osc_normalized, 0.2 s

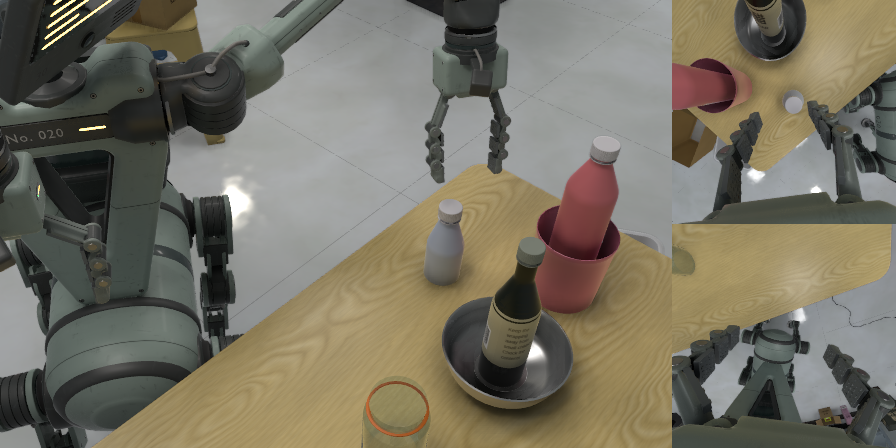R 481 10 1053, 0 0 -100, 0 -100 0, 116. L 269 534 962, 23 1 -97, 0 -100 -1, 70. Camera 968 192 1573, -71 16 -69, 22 97 0

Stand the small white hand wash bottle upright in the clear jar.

[0.000, 0.000, 0.000, 0.000, 0.000, 0.000, -1.00, -0.028, -0.068, -0.115, -0.005, 0.026, 0.002, -0.20]
